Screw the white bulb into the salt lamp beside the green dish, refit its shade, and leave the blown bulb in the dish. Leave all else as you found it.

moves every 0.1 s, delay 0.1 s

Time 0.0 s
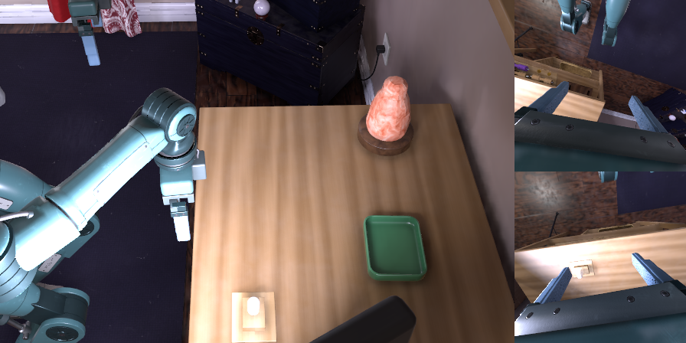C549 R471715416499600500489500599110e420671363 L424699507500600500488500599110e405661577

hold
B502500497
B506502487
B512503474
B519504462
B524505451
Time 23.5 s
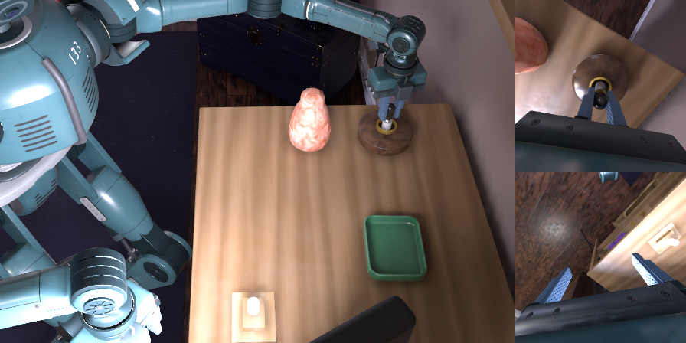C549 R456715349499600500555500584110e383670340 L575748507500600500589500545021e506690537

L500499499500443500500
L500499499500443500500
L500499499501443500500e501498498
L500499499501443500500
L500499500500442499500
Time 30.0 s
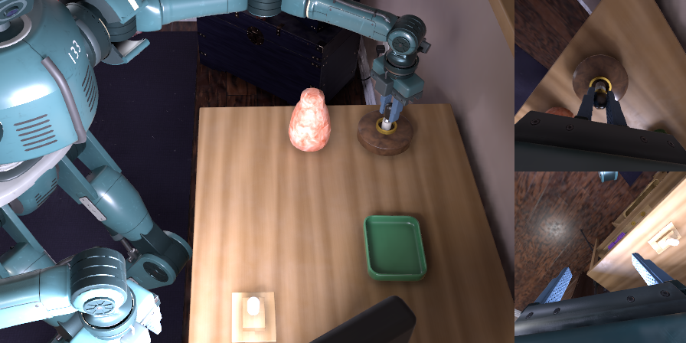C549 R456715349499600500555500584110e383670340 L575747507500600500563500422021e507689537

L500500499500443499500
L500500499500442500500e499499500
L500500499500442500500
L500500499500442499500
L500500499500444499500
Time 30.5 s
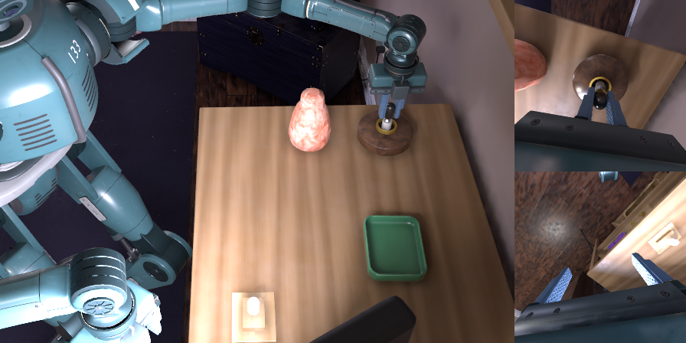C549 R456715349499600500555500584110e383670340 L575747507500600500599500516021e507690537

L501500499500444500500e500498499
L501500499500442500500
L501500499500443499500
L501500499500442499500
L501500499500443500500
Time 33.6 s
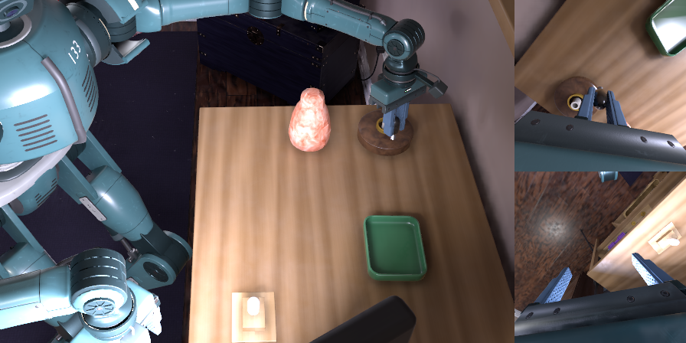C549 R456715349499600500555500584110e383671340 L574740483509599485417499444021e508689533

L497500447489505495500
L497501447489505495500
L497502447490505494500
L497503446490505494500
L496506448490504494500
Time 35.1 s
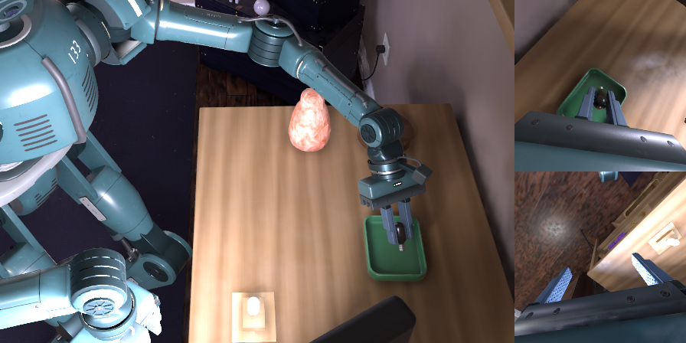C549 R456715349499600500555500584110e383670340 L570747425523582447408500461021e509700511

hold
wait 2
L502506501
L503512502
L502516502
L501516502
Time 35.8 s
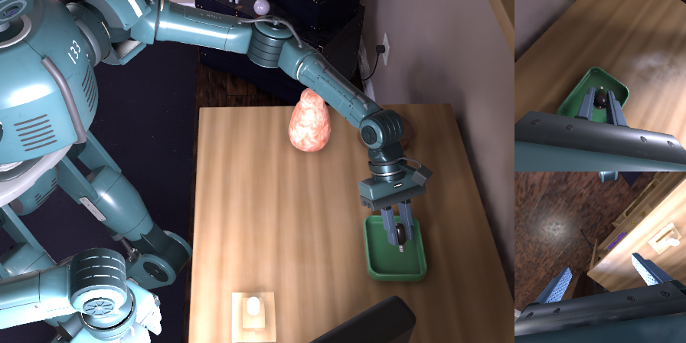C549 R456715349499600500555500584110e383670340 L571751426523582447408500461021e509702511

L500514501
L500512500
L500507500
L500502500500500500515
hold
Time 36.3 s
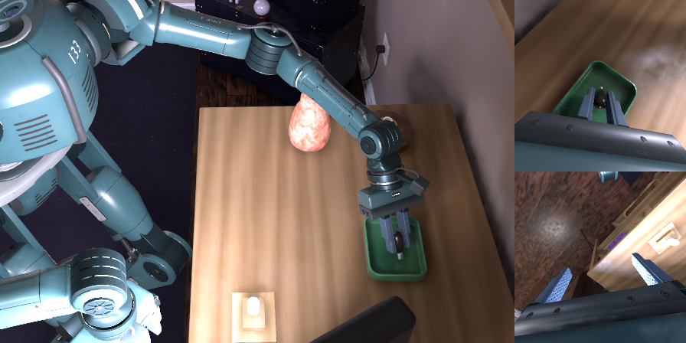C549 R456715349499600500555500584110e383670340 L571756426523582447408500461021e508704510

hold
hold
hold
hold
hold
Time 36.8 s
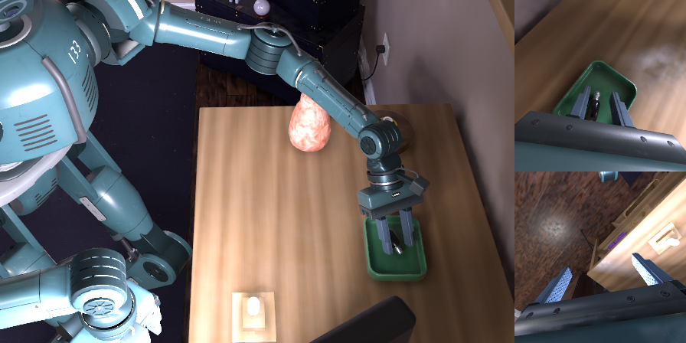C549 R456715349499600500555500584110e383670340 L571756426523582447408500461036e508704510

hold
L500490501502502500500
L498480500505505500503
L489469495507509500500
L477467490509511500500e505478493
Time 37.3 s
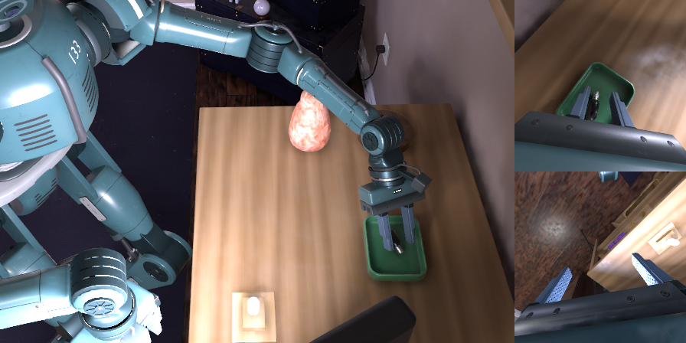C549 R456715349499600500555500584110e383670340 L571752426521583449407501464039e509702509

L464472483511512500500e503478492
L456483479511513501504e502483486
L452492476511513501500
L452496477511512501500
L450499476511513501500
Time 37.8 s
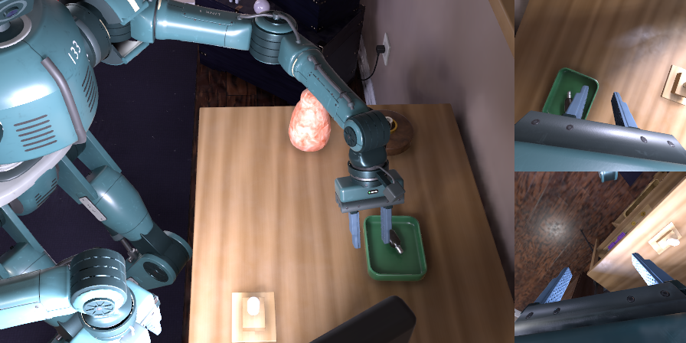C549 R456715349499600500555500584110e383670340 L552740417511592462401506486043e510693504

L450501476511513500504
L451503477511513500500
L451503477511513501500
L452503477511513501500e489492463
L451504477511513501504
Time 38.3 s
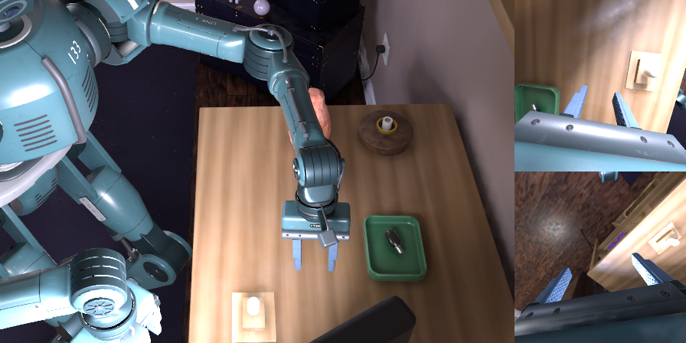C549 R456715349499600500555500584110e383671340 L523741403502598482401505513047e506690485

L454505478511512500500
L458506480510511500500
L469506485507508500500
L479505490504506501500
L490503495502503500500
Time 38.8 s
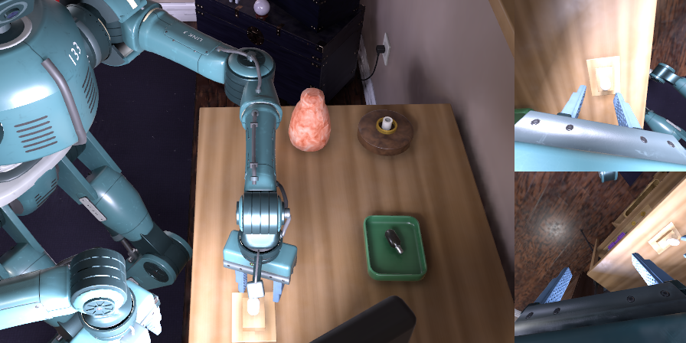C549 R456715349499600500555500584110e383671340 L503744394501600498405501531051e498689470

L497501499501501500500
hold
hold
hold
hold
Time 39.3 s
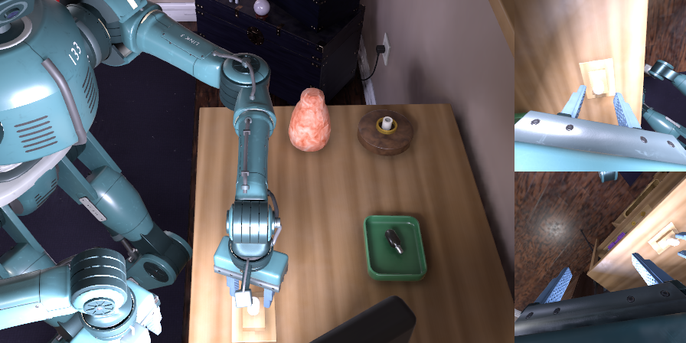C549 R456715349499600500555500584110e383671340 L501744393500600500406500534051e497690467

L502507501500500500495
L503515502500500500488
L503521502
L501522501500500500495
L500520501
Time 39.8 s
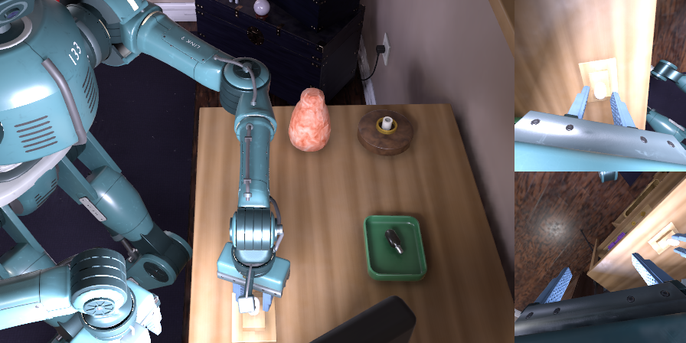C549 R456715349499600500555500584110e383671340 L502752393500600500406500534034e497694468

L500516501
L501508500
hold
hold
L499500500500500500480
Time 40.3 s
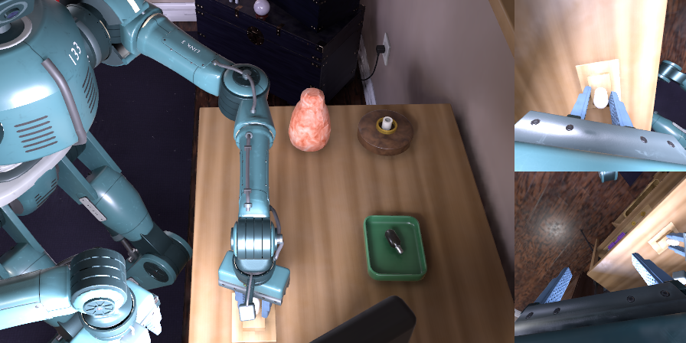C549 R456715349499600500555500584110e383671340 L502756393500600500406500534034e496696468

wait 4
L500500500500500500492
hold
hold
L501490500
L501479501500499500500e503486502
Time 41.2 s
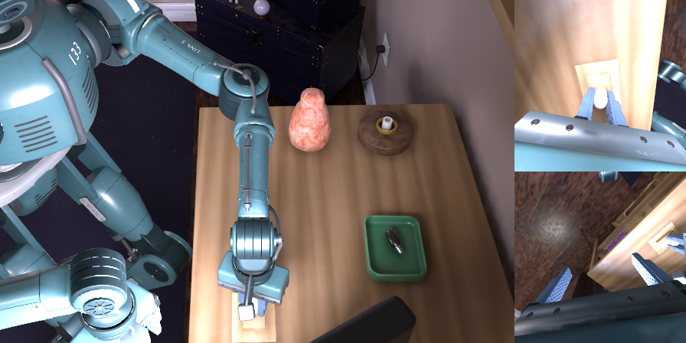C549 R456715349499600500555500584110e383671340 L502756393500600500406500534021e496696468

L504467505500495500500
L508463512500492500500
L517474526500490500500
L525489539500489500500
L530498546500488501500e521497545
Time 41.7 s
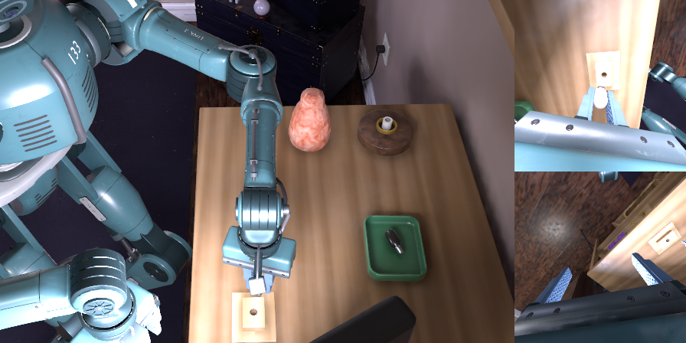C549 R456715349499600500555500584110e383670340 L506742399501600500403501525021e501689474

L530500546501489501500
L529500545501489500500e512505543
L527500542500490500500e507523538
L528501544500489500500e503532538
L530502545501489500500e502523535
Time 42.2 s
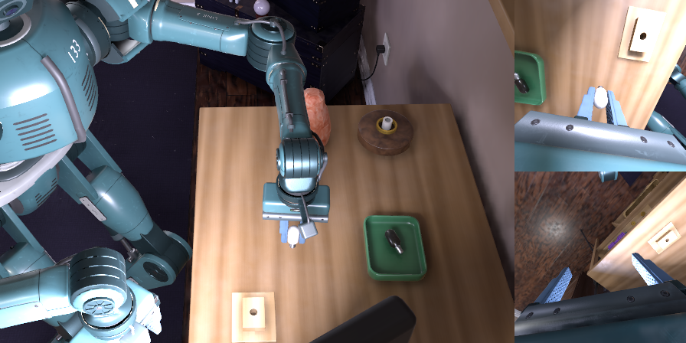C549 R456715349499600500555500584110e383670340 L522741425500600499400500502021e509696501

L531499547501489500500
L529500546500489500500
L529500546500489500500
L530500546500489500500e498495535
L530501546501489500500e497494531
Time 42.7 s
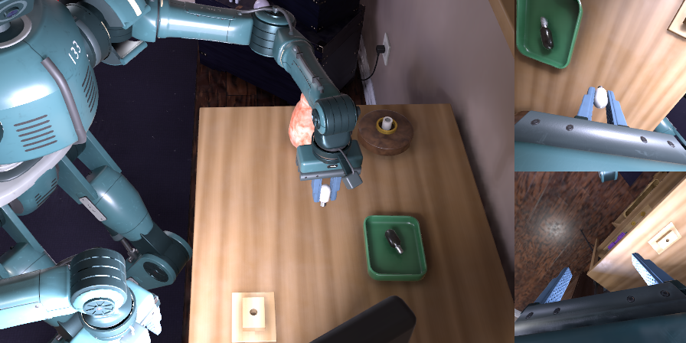C549 R456715349499600500555500584110e383670340 L538741450500600500402500482021e510697520

L530500547501489500500e496494529
L529500545500489500500
L530500545500489499500
L531501547501488499500
L530500546501489500500
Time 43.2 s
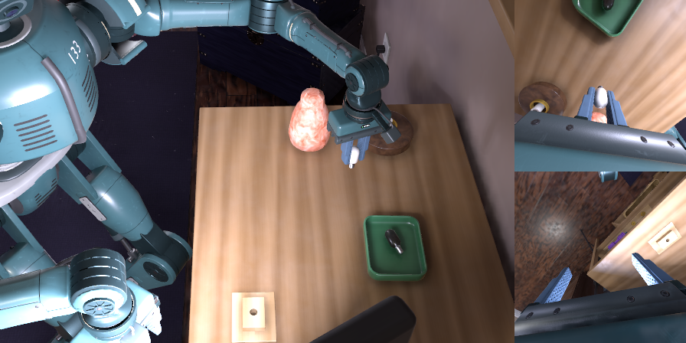C549 R456715349499600500555500584110e383670340 L554741475500600500408500462021e507695534

L530500546500489500500
L529500546500489500500
L529500545500489499500
L527499541500490499500
L521502533501492500500
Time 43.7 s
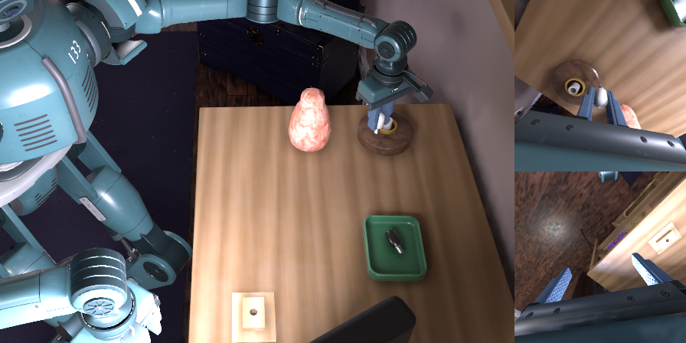C549 R456715349499600500555500584110e383670340 L568741497500600500416500445021e506694538

L514505521501496500500e502497496
L507505510e501497499
L503502504500499499500
hold
L500499499500500500500
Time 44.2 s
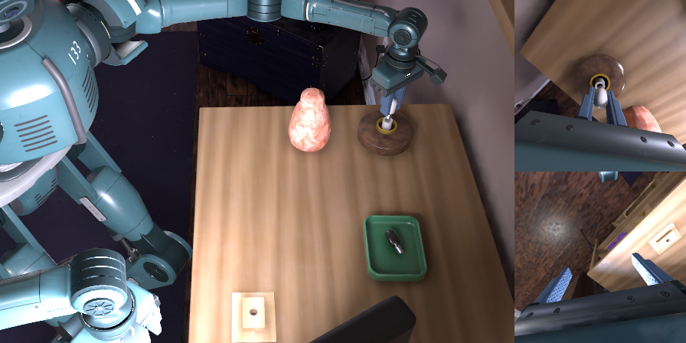C549 R456715349499600500555500584110e383671340 L575743507500600500421500438021e506693537

hold
hold
hold
L499506500
L499511501
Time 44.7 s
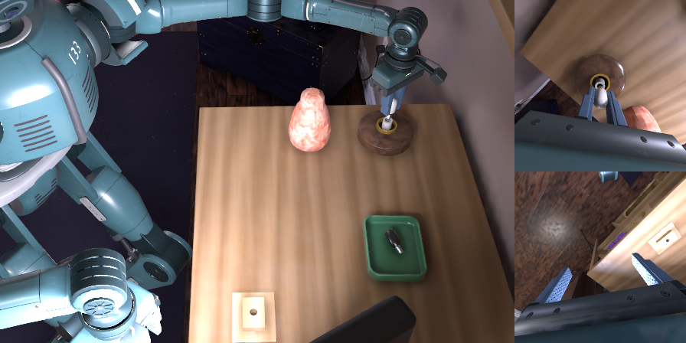C549 R456715349499600500555500584110e383671340 L575744507500600500421500439021e506693537

L499512501
L500510500
hold
L499504500500504500500
L500504500500523500500
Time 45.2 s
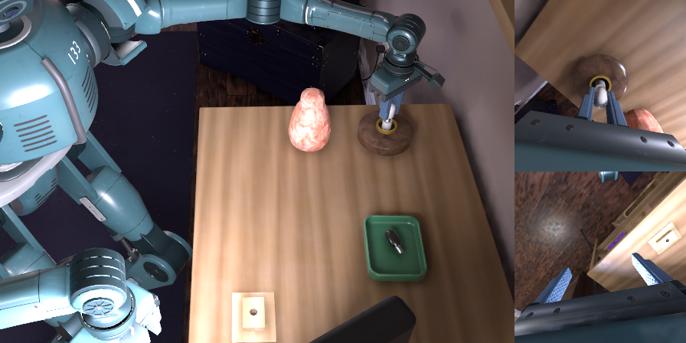C549 R456715349499600500555500584110e383671340 L575747507500600500420500440021e506694537

L500504500500544500500
L500505500500555500500
L500505500500557501500
L500505500500557501500e499499500
L500505499500558501500e500496500
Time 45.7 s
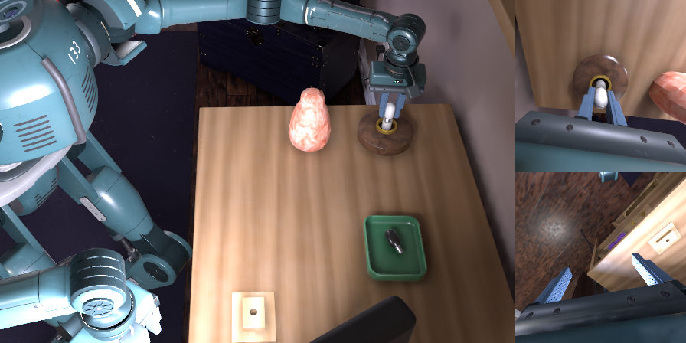C549 R456715349499600500555500584110e383670340 L575747507500600500404500528021e506694537

L500505499500558501500
L500505499500559501500
L500505499500558501500
L500505499500558501500
L500505499500557501500
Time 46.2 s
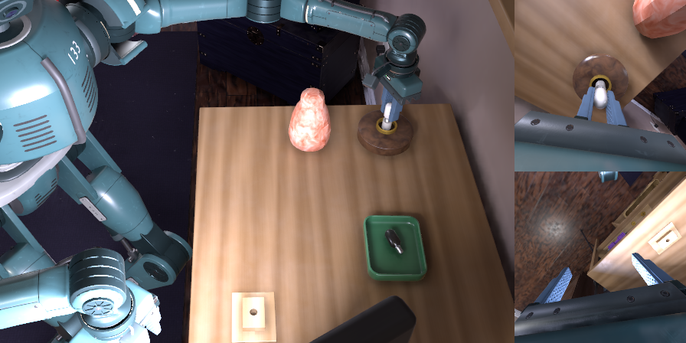C549 R456715349499600500555500584110e383671340 L575747507501600500476501597021e506694537

L499505499501558501500
L499505499501559501500e499499500
L499505499501558501500e500496500
L499505499501558501500
L499505499501558501500
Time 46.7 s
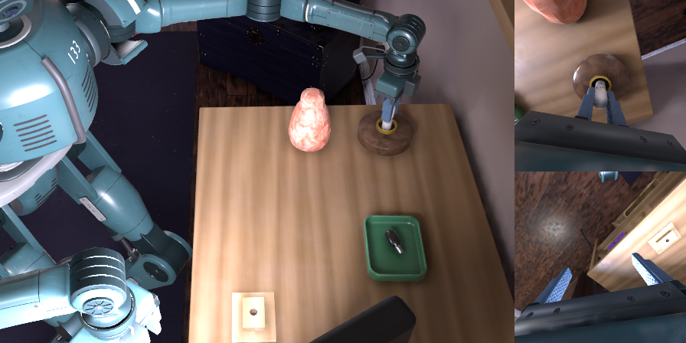C549 R456715349499600500555500584110e383670340 L575747507501600499573500569021e506692537

L499505499501557501500
L499505499501559501500
L499505499501558500500
L499505499501559500500
L499505500501558500500e500499501
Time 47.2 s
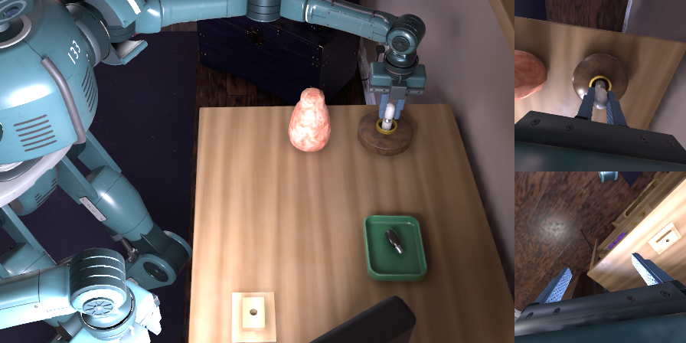C549 R456715349499600500555500584110e383670340 L575747507500600499596500472021e506693537

L499505500501558500500e499498502
L499505500501558500500e500499501
L499505500501558500500
L499505500501558500500
L499505500501554500500
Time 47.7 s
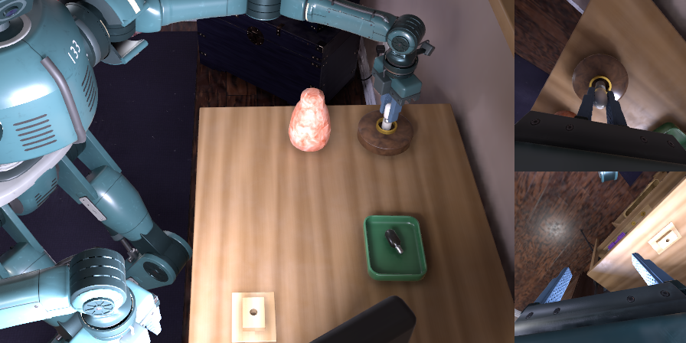C549 R456715349499600500555500584110e383670340 L575747507500600500523500403021e506692537

L499505500500535500500
hold
hold
hold
L499505499501501500510
hold
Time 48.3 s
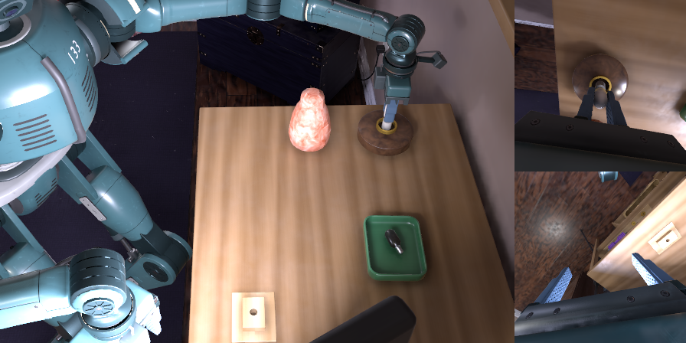C549 R456715349499600500555500584110e383670340 L575747507500600499493499400021e506692537

hold
L500500501
L500499501500487500500
L500500500500465500500
L500500499500449500500e499499500
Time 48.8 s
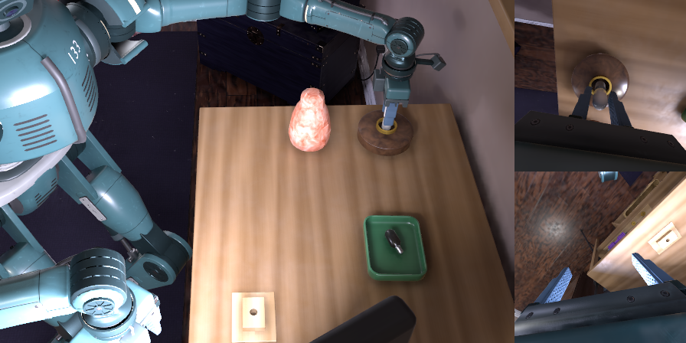C549 R456715349499600500555500584110e383670340 L575748507500600500500500400031e506693538

L500499500500444500500
L501499500500443499500
L501500500500443499500
L500500500500443500500e501499499
L500500500500443500500
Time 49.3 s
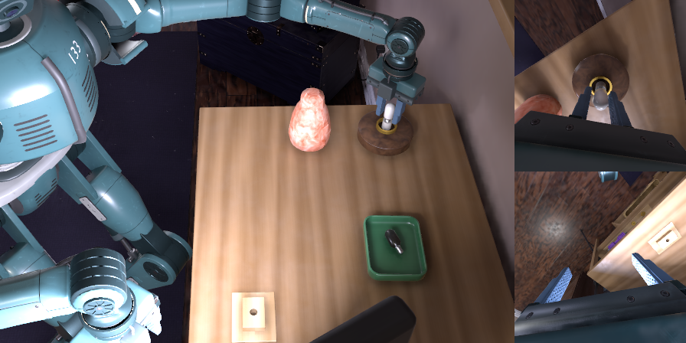C549 R456715349499600500555500584110e383670340 L575748507500600500589500454031e506693537

L501499499500443499500
L500500500500443500500
L500500500500443500500
L500500501500443500500e499498501
L500499500500443499500
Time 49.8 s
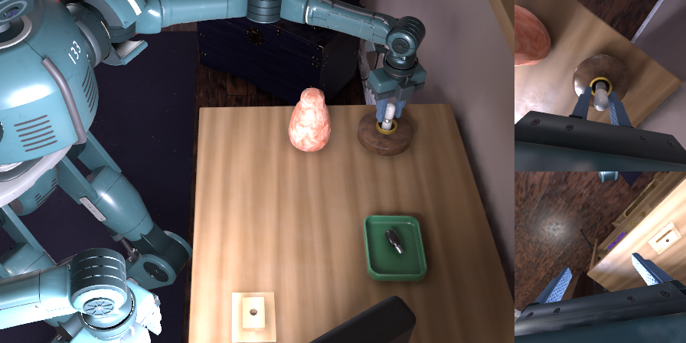C549 R456715349499600500555500584110e383671340 L575748507500600500590500544031e506694537

L500499500500443499500
L500500500500442500500
L500500501500443500500
L500500500500443500500e500498500
L500500500500443500500
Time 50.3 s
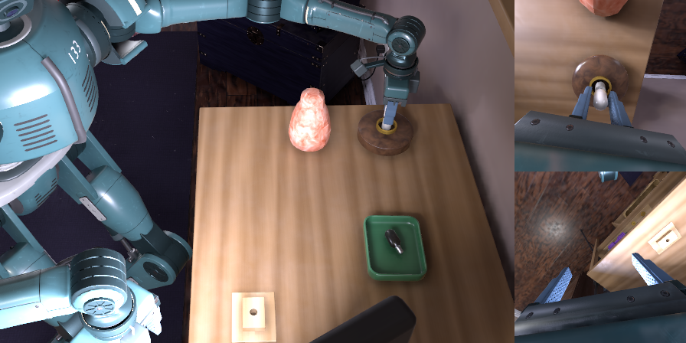C549 R456715349499600500555500584110e383670340 L575748507500600500496500600031e506693537

L500499500500442499500
L500500500500443499500
L500500501500444500500
L500500500500443500500
L499500500500443500500
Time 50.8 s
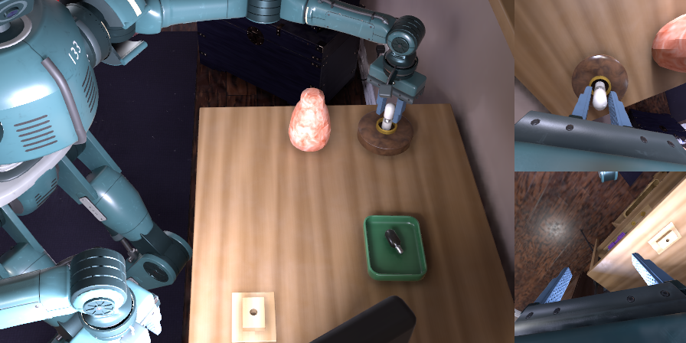C549 R456715349499600500555500584110e383671340 L575748507500600500411500546031e506694537

L499500500500443499500e500499502
L500499500500446499500
L500499500500451499500
L500500500500461500500
L500500500500474500500
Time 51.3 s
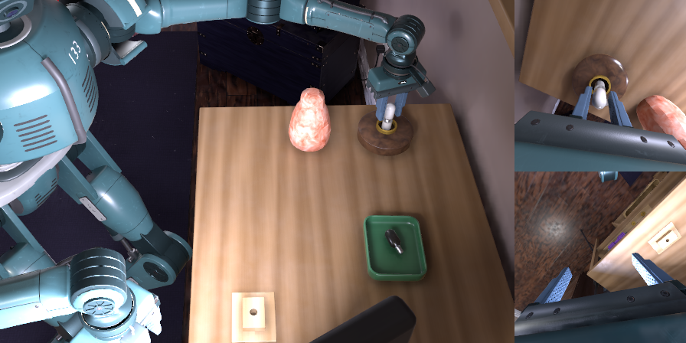C549 R456715349499600500555500584110e383671340 L575748507500600500411500454031e506695537

L500500500500486500500
hold
L500500500500499500500
hold
L500500500500500500483
hold
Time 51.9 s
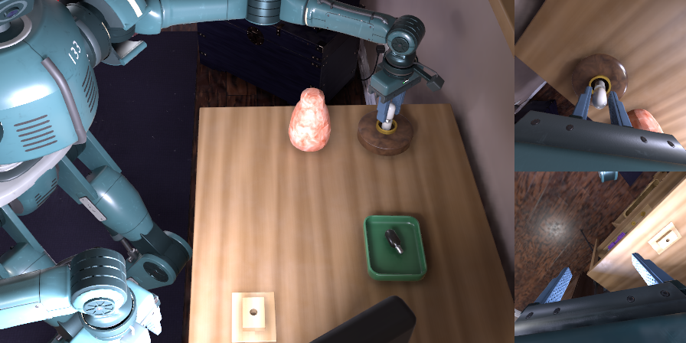C549 R456715349499600500555500584110e383671340 L575747507500600500421500439031e506695537

hold
hold
hold
L499500499500500500492
L499500499500513500500
L499500499500535500500
